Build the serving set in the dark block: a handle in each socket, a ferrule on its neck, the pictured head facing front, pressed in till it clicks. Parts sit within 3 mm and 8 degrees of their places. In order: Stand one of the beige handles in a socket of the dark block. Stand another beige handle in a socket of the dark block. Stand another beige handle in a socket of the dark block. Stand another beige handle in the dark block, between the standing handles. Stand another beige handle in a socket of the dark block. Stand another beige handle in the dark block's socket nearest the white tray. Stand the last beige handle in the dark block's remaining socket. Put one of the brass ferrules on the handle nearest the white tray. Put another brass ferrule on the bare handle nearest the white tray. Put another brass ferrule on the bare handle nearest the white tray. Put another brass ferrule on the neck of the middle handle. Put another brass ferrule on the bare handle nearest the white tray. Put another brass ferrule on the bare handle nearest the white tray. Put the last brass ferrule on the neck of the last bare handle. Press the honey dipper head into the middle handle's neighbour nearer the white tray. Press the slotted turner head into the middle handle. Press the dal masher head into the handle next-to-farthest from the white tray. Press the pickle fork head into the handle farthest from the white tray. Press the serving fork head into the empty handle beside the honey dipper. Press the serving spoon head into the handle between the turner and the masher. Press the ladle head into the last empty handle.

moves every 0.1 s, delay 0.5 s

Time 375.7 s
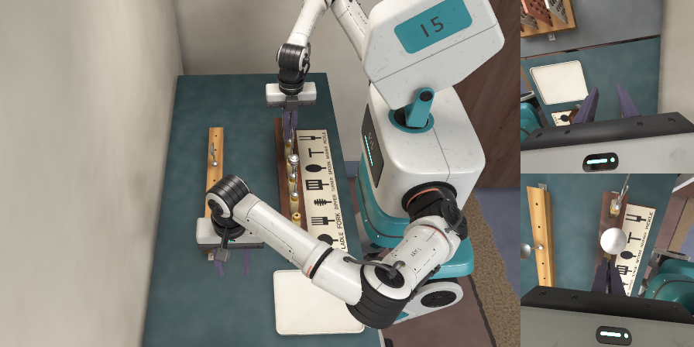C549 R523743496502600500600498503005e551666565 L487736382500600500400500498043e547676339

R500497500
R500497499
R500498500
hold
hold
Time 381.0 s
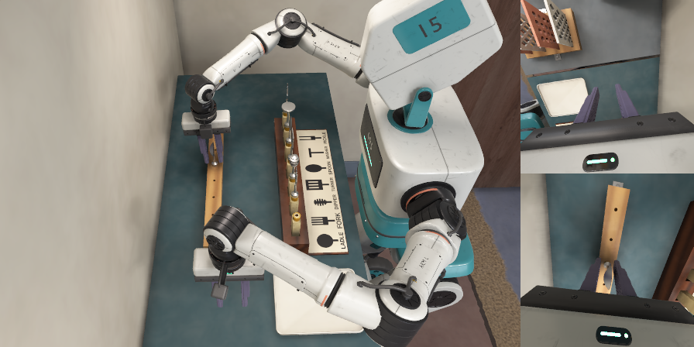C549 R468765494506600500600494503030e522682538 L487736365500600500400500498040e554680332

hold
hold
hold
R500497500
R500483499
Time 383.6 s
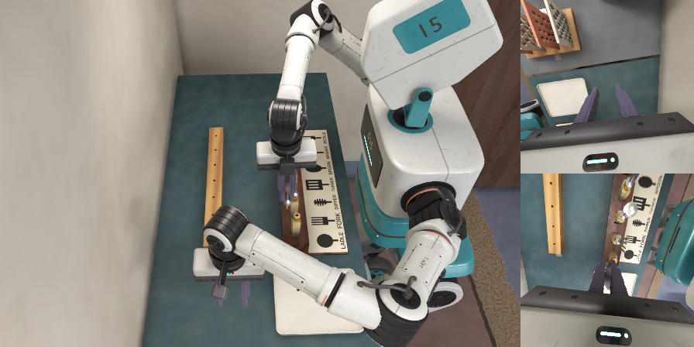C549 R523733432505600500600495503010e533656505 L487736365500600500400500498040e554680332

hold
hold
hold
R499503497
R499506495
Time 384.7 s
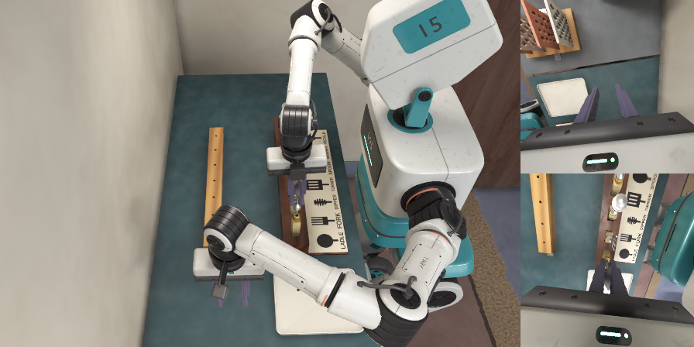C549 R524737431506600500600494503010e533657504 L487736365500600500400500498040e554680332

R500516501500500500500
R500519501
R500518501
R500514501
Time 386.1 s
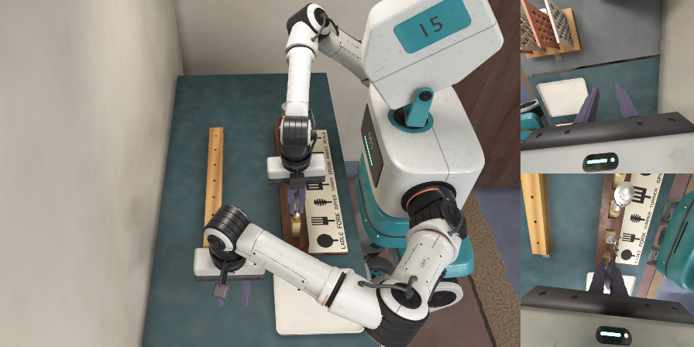C549 R524744431506600499600494503010e531659504 L487736365500600500400500498040e554680332

hold
hold
R500502500
R500503500e502498498
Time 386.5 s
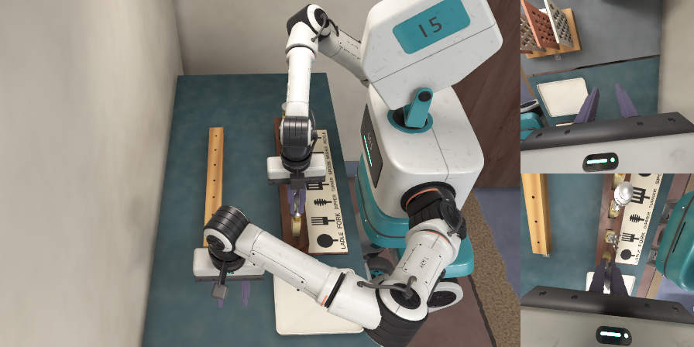C549 R525743430506600500600494503010e531659503 L487736365500600500400500498040e554680332

R500503500
hold
hold
R500500500500500500528
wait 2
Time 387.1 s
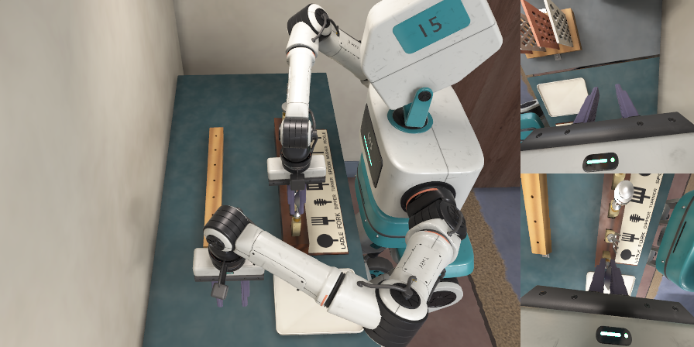C549 R525744430506600500600494502010e531658502 L487736365500600500400500498040e554680332

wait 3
R499498500
R499485500
R500470500
R500456500
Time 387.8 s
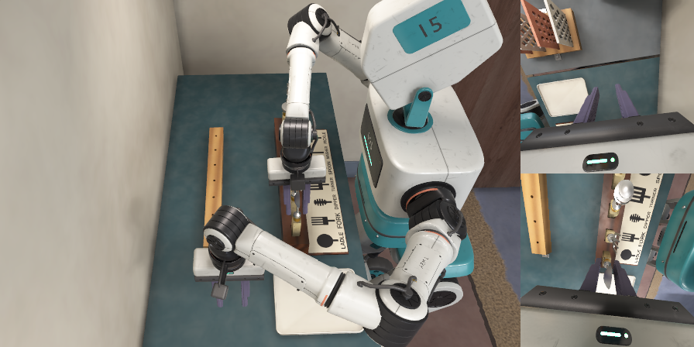C549 R525744430506600500600494503038e531658502 L487736365500600500400500498040e554680332

R498449503
R489455514
R480468526
R475483532e500498524
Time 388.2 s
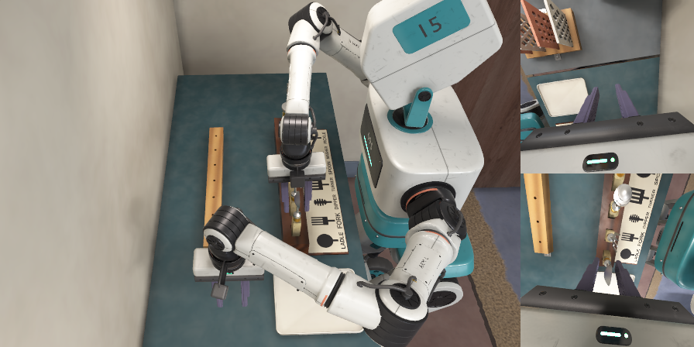C549 R524735430506600500600494503038e533657503 L487736365500600500400500498040e554680332

R475494531
R481499524
R487500516
R494500508
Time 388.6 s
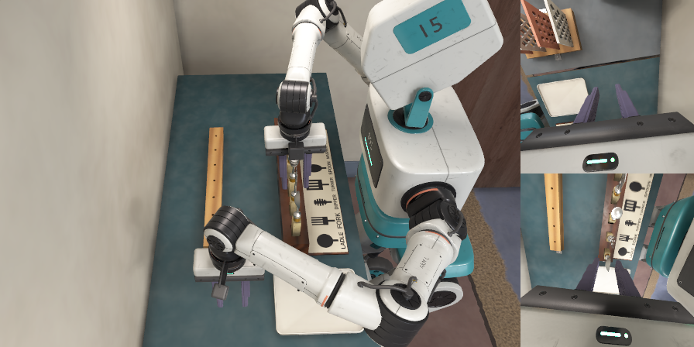C549 R519717438506600499600494503038e536653509 L487736365500600500400500498040e554680332

hold
hold
hold
hold
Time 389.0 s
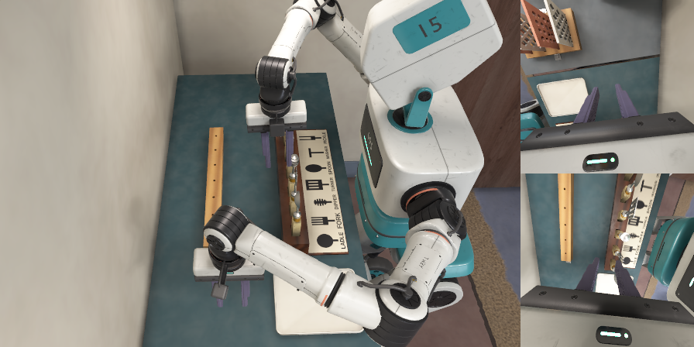C549 R512716447506600500600494503038e535654517 L487736365500600500400500498040e554680332

hold
hold
hold
hold
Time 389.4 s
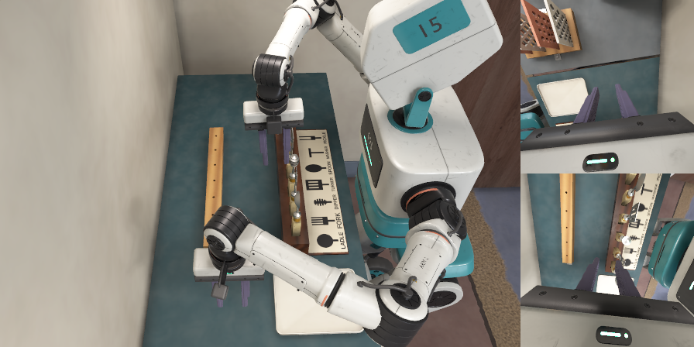C549 R512716448506600500600494503038e535654517 L487736365500600500400500498040e554680332

hold
hold
hold
hold
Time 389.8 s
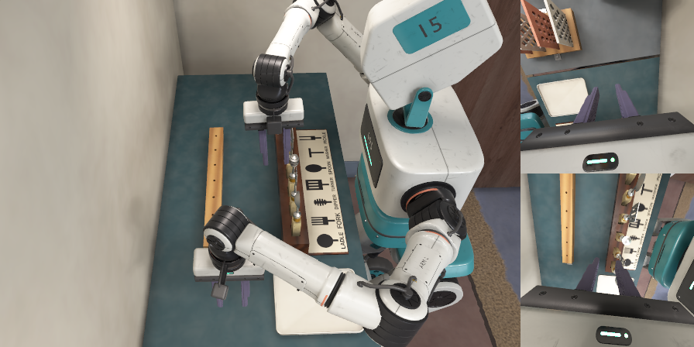C549 R512716448506600500600494503038e535654517 L487736365500600500400500498040e554680332

done
